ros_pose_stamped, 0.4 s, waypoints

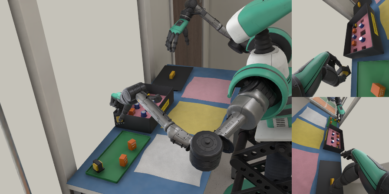R 518 -296 222, 0 0 -100, 41 91 0, 96, tips 15 -12 123, 21 106 124, 4 106 125, -13 107 122, -28 104 102. L 591 273 136, 40 9 -91, -55 82 -16, 15, tips 15 -26 124, 16 -67 125, 6 -45 62, -10 -43 56, -22 -41 51. Base. Camera -8 1250 849, 38 -78 -49, -92 -39 -8
right_pose: {position: {x: 0.5175, y: -0.2962, z: 0.2220}, orientation: {x: 0.210, y: 0.978, z: 0.000, w: 0.001}}
right_gripper: {position: 0.0960}
right_thumb: {thumb_x: 0.0149, thumb_y: -0.0120, thumb_z: 0.1231}
right_index: {index_x: 0.0211, index_y: 0.1056, index_z: 0.1242}
right_middle: {middle_x: 0.0040, middle_y: 0.1063, middle_z: 0.1253}
right_ring: {ring_x: -0.0125, ring_y: 0.1067, ring_z: 0.1216}
right_little: {little_x: -0.0281, little_y: 0.1044, little_z: 0.1022}
left_pose: {position: {x: 0.5914, y: 0.2734, z: 0.1357}, orientation: {x: -0.299, y: 0.931, z: -0.017, w: 0.207}}
left_gripper: {position: 0.0149}
left_thumb: {thumb_x: 0.0154, thumb_y: -0.0259, thumb_z: 0.1242}
left_index: {index_x: 0.0157, index_y: -0.0668, index_z: 0.1250}
left_middle: {middle_x: 0.0064, middle_y: -0.0447, middle_z: 0.0623}
left_ring: {ring_x: -0.0099, ring_y: -0.0425, ring_z: 0.0561}
left_little: {little_x: -0.0218, little_y: -0.0414, little_z: 0.0509}
base: {forward: 0.0000, left: 0.0000, turn_left: 0.000}

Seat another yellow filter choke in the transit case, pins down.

right_pose: {position: {x: 0.5174, y: -0.2963, z: 0.2221}, orientation: {x: 0.210, y: 0.978, z: 0.000, w: 0.001}}
left_pose: {position: {x: 0.6024, y: 0.2387, z: 0.1438}, orientation: {x: -0.428, y: 0.880, z: 0.012, w: 0.207}}
left_gripper: {position: 0.0000}
left_thumb: {thumb_x: 0.0166, thumb_y: -0.0401, thumb_z: 0.1206}
left_index: {index_x: 0.0172, index_y: -0.0543, index_z: 0.1217}
left_middle: {middle_x: 0.0064, middle_y: -0.0445, middle_z: 0.0628}
left_ring: {ring_x: -0.0100, ring_y: -0.0431, ring_z: 0.0561}
left_little: {little_x: -0.0214, little_y: -0.0414, little_z: 0.0508}
base: {forward: 0.0002, left: 0.0002, turn_left: 0.000}
